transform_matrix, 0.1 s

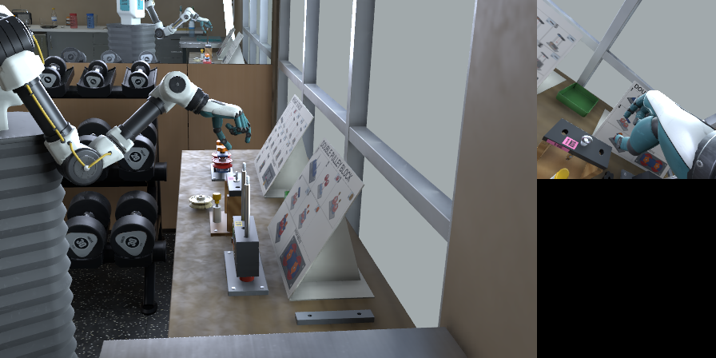R 547 -317 251, 29 -17 -94, 83 -45 33, 23, tips 15 20 124, 15 73 125, 6 43 74, -10 40 66, -22 38 60. Base. Camera -356 -1697 661, 56 77 -30, 81 -58 2
matrix: 0.482 0.829 0.285 0.547 0.876 -0.450 -0.173 -0.317 -0.015 0.333 -0.943 0.251; gripper: 0.023; thumb: 0.015 0.020 0.124; index: 0.015 0.073 0.125; middle: 0.006 0.043 0.074; ring: -0.010 0.040 0.066; little: -0.022 0.038 0.060
base: 0.000 0.000 0.000

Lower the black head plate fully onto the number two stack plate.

matrix: 0.495 0.861 0.114 0.560 0.864 -0.475 -0.165 -0.304 -0.088 0.181 -0.980 0.237; middle: 0.006 0.043 0.075; little: -0.021 0.038 0.060
